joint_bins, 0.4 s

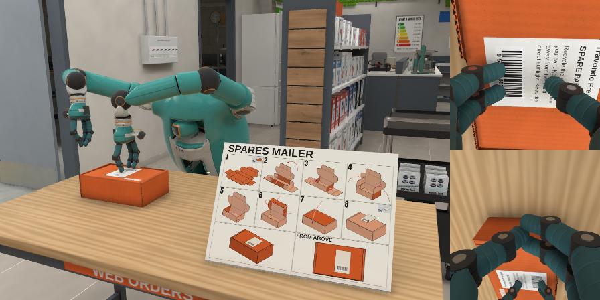R joints 124 87 -85 108 107 -75 -131, 526 -246 165, 19 18 -96, -98 4 -19, 0, tips 0 -5 144, 12 4 146, -12 3 146. L joints 136 31 -102 73 -62 76 63, 547 -35 100, 0 0 -100, 100 -1 0, 36, tips 0 27 145, 12 -26 147, -12 -26 147. Torso joints 381. Base. Camera 1716 855 501, -89 -39 -24, -39 92 -1

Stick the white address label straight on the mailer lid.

128 128 128 127 128 128 128 0 128 128 128 128 128 128 128 128 128 126 127 127 128 126 126 128 73 128 128 128 128 128 128 128 128 128 128 128 128 128
